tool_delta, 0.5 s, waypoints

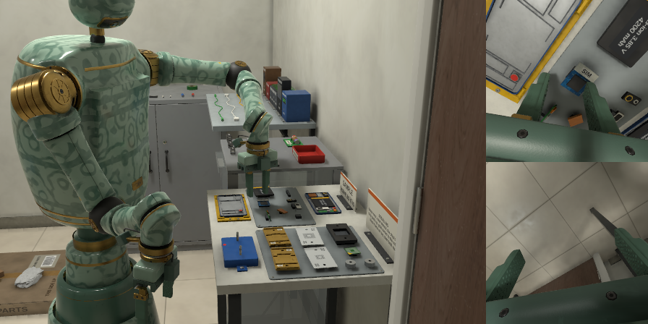R -184 612 926, -7 100 2, 28 0 96, 110. L 40 554 1436, 0 100 -1, 87 0 50, 42. Base. Camera 604, 0 31 95, 100 1 0

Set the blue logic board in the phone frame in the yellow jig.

L507524508500501548500 B500500500
